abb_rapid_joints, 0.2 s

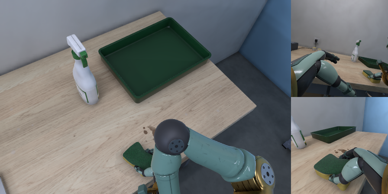R joints 121 7 40 137 86 97 68, 332 -219 19, 71 -28 -64, -37 -93 0, 40, tips 13 14 105, 18 67 106, 4 67 106. L joints 140 44 9 110 58 -49 -79, 384 91 126, -25 -87 -42, -88 38 -26, 81, tips 13 10 103, 18 -89 104, 3 -89 105. Torso joints 633. Camera 328 -4 736, 4 -53 -85, -98 -18 6
T_ROB_R: MoveAbsJ [120.9,6.9,40.4,137.1,86.0,96.5,67.6], vmax, fine, tool0;
T_ROB_R: g_MoveTo 40.4;
T_ROB_R: Set_thumb [13.0,14.2,104.9];
T_ROB_R: Set_index [17.9,67.2,105.7];
T_ROB_R: Set_middle [3.6,67.0,105.6];
T_ROB_L: MoveAbsJ [140.4,44.1,9.5,109.6,58.5,-49.3,-79.2], vmax, fine, tool0;
T_ROB_L: g_MoveTo 80.6;
T_ROB_L: Set_thumb [12.7,10.3,103.3];
T_ROB_L: Set_index [17.8,-89.0,104.3];
T_ROB_L: Set_middle [3.4,-89.5,105.3];
Set_torso [632.8];

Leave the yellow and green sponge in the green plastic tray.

T_ROB_R: MoveAbsJ [122.1,7.4,40.9,137.5,86.7,96.7,66.6], vmax, fine, tool0;
T_ROB_R: g_MoveTo 25.8;
T_ROB_R: Set_thumb [13.2,20.7,104.4];
T_ROB_R: Set_index [17.6,62.8,105.3];
T_ROB_R: Set_middle [3.6,64.9,105.3];
T_ROB_L: MoveAbsJ [140.3,44.1,9.5,109.5,58.5,-49.3,-79.2], vmax, fine, tool0;
